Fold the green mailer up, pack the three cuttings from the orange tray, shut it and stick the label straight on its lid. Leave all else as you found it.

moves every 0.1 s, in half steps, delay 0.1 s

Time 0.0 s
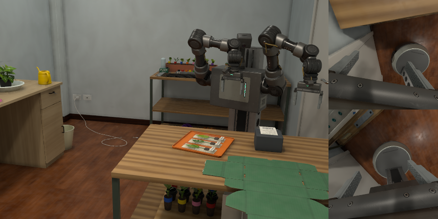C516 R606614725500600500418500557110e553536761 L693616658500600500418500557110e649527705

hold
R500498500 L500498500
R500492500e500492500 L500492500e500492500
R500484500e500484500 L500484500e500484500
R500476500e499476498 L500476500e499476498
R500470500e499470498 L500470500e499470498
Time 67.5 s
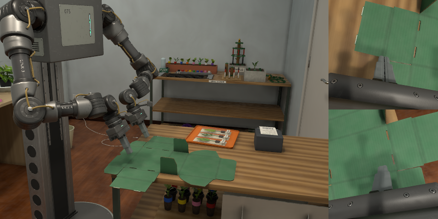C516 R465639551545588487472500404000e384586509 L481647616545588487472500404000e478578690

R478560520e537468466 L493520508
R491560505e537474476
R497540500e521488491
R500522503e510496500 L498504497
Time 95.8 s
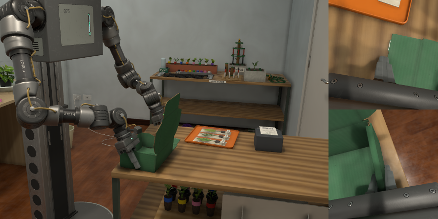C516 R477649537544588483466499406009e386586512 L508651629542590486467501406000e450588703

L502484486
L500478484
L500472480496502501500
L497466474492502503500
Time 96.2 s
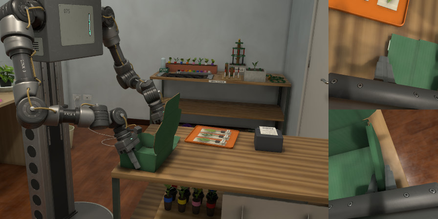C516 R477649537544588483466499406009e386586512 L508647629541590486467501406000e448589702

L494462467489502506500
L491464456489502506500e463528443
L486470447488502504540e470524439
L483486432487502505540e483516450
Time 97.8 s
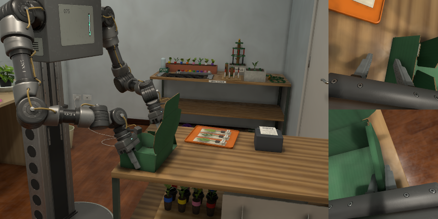C516 R477649537544588483465500406009e386586512 L504645616539590478466492406050e446593693

L506536508513498497500
L502522493
L501512489503500500500
L501508489
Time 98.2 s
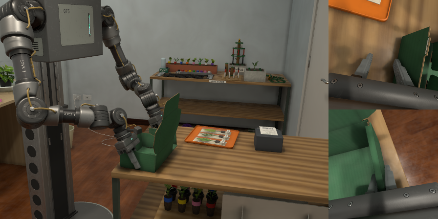C516 R477649537544588483465500406009e386586512 L505650618541590485467499406050e452590696

L501504489501502502500
L502496486491502505500
L500488484479504509500
L498476478470504513500
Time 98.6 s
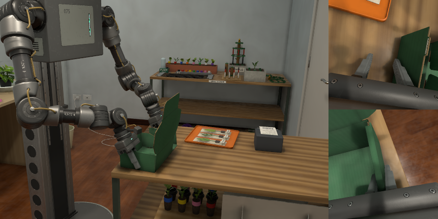C516 R477649537544588483465500406009e385586512 L505649618540590481467495406049e451590696

L497470470467506513500
L489470457466506514500
L485472446464506516500
L481478434462506517500
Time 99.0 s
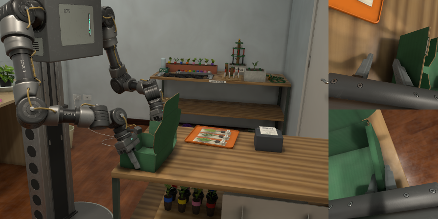C516 R477649537544588483465500406009e386586512 L504643615533587464466475409047e441594692

L476488425462508517500
L476498425464508516500
L476506427467508516500
L480506442468506518500
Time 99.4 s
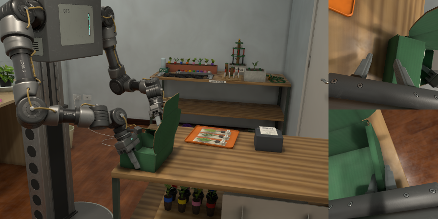C516 R477649537544588483465500406009e386586512 L500636602521574436467444424051e441595689

L486498460471506518500
L489492463476506514500
L488490456482504509500
R505538496 L487496451500502500500
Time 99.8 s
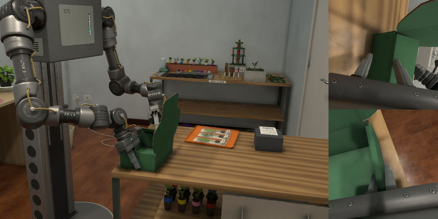C516 R477649537544588483465500406009e386587512 L496634594511561421471426439050e440596686

L490502452521498491500
L493504462533496487500
L500508480537496486493
L504512492537496486500
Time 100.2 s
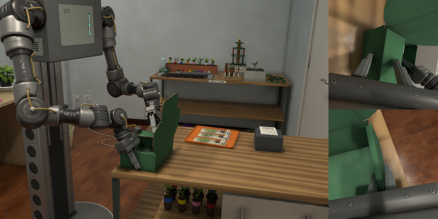C516 R477649537544588483465500406009e386586512 L494634586517570431468438429051e439597679

L505516496537494486490
L505520496537494486490
L506526498536496487490
L504530499536496487490e551488510
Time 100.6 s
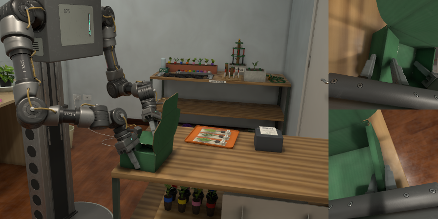C516 R477649537544588483465500406009e386586512 L494636587528584453465463414032e439597675

L506538501536496487490e578480515
L506544498533496484490e604468513
L507548499528496481485e610460500
L509550498520496484500e587464488
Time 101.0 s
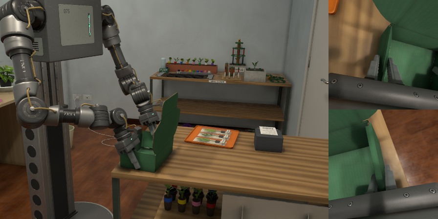C516 R477649537544588483465500406009e386586512 L495639589540588475466489407016e454593677

L512556496514498492500
L512550493508500497500
L509542493
L507540492
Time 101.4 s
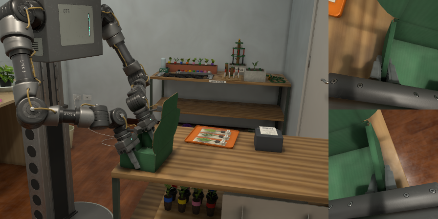C516 R477649537544588483465500406009e386586512 L496645589548586484467501406009e468587674

L505544493
L505546493
L505550493
L505548493
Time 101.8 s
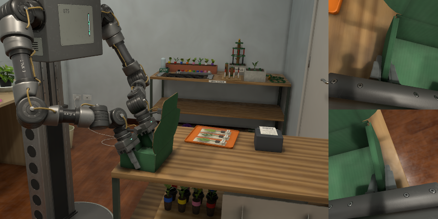C516 R477649537544588483465500406009e386586512 L496648589547587484467500406010e467587674

hold
hold
hold
hold
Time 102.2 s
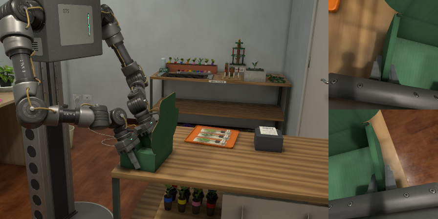C516 R477649537544588483465500406009e386587513 L495648589546587484467500406010e466588673

R506516498496498495516 L508518494498500497516
R506496498 L508496494
R506484498 L508486494
R503474498 L503476495
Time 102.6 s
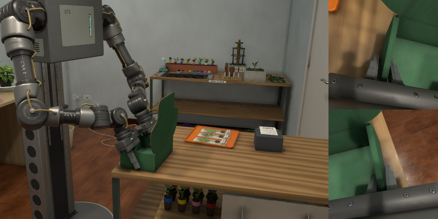C516 R477648537543589484466499406019e385588513 L496648589545588484467500406026e465589674

R482450506 L481452508
R461426515499500496500 L460428516
R452414520 L449416520
R454416513500498497500 L458420521499500498536
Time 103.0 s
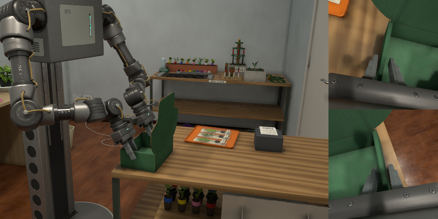C516 R472636539546587483466500406025e380588513 L491636590547587483467500406026e467587677

R474440477505496493500 L506450536495502491500
R499464440507494489500e462528581 L555482551492504483500
R509480424509492488500e489520577 L578500558490504480500
R512484427509492488500 L575502550490504480500
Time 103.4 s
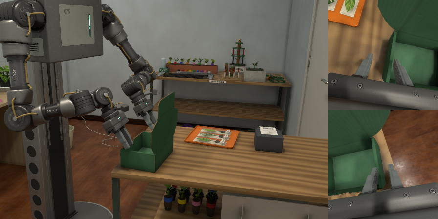C516 R468625533551585488469505405025e369596530 L494627598553582479465499406055e475581685

R507484431509492488500 L574500549491502482500e610380520
R506482424510492487500e528492478 L579502552492502486500e589386516
R504484434510492490500e517486444 L585502553495502491500e550418535
R502492463506496495500 L593500547499504498500e509460557
